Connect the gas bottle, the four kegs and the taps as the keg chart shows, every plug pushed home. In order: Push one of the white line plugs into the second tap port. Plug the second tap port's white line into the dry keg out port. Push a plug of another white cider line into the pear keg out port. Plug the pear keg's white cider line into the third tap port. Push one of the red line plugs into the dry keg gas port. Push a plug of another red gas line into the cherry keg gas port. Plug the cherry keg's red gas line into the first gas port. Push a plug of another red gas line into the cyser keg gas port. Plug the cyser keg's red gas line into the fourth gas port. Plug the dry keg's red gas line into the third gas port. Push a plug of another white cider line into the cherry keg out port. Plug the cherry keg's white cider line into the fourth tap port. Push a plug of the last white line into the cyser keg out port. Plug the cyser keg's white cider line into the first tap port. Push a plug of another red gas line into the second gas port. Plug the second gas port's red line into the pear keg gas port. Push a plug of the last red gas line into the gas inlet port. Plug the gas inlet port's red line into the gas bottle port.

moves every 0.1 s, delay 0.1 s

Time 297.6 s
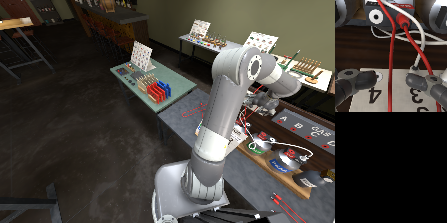C551 R649646371524593528432495573041t500467658i530625657m500531660r470624657e546543322

hold
Rt500505500m500496500
Rm500495500
Rt500505500m500495500
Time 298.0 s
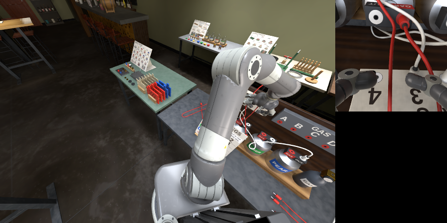C551 R649646371524593528432495573038t500469658i530625657m500530660r470625657e547543322

R500500500t500503500m500495500
Rt500502500m500495500
Rt500502500m500495500
Rt500503500m500495500
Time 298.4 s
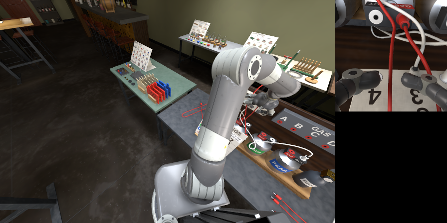C551 R649646371524593528432495573028t500473658i530625657m500524660r470625657e547543322

Rt500503500m500495500
Rt500504500m500495500
Rt500504500m500495500
Rt500504500m500495500
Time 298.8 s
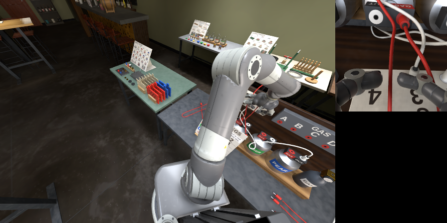C551 R649646371524593528432495573019t500476658i530625657m500518660r470625657e547543322

Rt500504500m500495500
Rt500504500m500495500
Rt500504500m500495500
Rt500505500m500495500
